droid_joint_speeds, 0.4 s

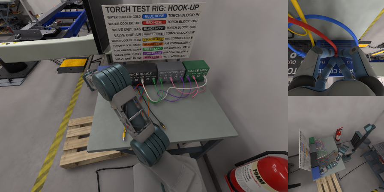R joints -45 6 33 97 26 12 -21, 698 347 86, 69 0 -73, 51 71 48, 9, tips 0 -19 156, 18 0 155, 0 9 150, -8 0 150. Torso joints 578. Base. Head -6 49. Camera 17 155 687, 66 -7 -75, -10 -100 0

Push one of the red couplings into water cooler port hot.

[0.02, 0.00, 0.04, -0.07, -0.01, 0.02, -0.02, 1.00, 0.000, 0.000, 0.000, 0.000, 0.000, 0.000, 0.000, 0.000, 0.000, 0.000, 0.000, 0.000, 0.000, 0.000, 0.000, 0.000, 0.00, 0.00]
